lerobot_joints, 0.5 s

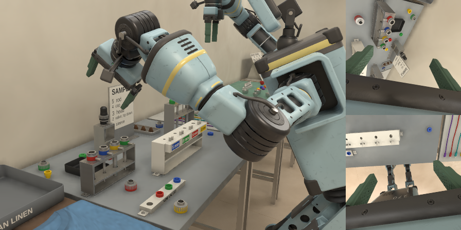R joints 155 30 -81 91 -54 115 -108, 409 -141 462, 0 0 -100, 0 -100 0, 110. L joints 89 78 -27 93 103 -83 98, 527 474 352, 59 -41 -69, 77 4 64, 110. Torso joints 403. Base. Camera 107 1190 501, 31 -91 -26, -94 -33 2
{"right_j1.pos": 154.7, "right_j2.pos": 29.7, "right_j3.pos": -80.6, "right_j4.pos": 90.5, "right_j5.pos": -53.9, "right_j6.pos": 115.1, "right_j7.pos": -108.1, "right_grip.pos": 100, "left_j1.pos": 89.2, "left_j2.pos": 77.6, "left_j3.pos": -27.0, "left_j4.pos": 92.7, "left_j5.pos": 102.6, "left_j6.pos": -82.6, "left_j7.pos": 98.3, "left_grip.pos": 100, "t1.pos": 403.1, "forward.pos": 0.0, "left.pos": 0.0, "turn_left.pos": 0.0}

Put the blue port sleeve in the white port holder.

{"right_j1.pos": 154.8, "right_j2.pos": 29.7, "right_j3.pos": -80.5, "right_j4.pos": 90.5, "right_j5.pos": -53.8, "right_j6.pos": 115.1, "right_j7.pos": -108.1, "right_grip.pos": 100, "left_j1.pos": 102.3, "left_j2.pos": 63.9, "left_j3.pos": -48.1, "left_j4.pos": 87.0, "left_j5.pos": 96.5, "left_j6.pos": -92.3, "left_j7.pos": 71.3, "left_grip.pos": 100, "t1.pos": 402.8, "forward.pos": 0.0, "left.pos": 0.0, "turn_left.pos": 0.0}
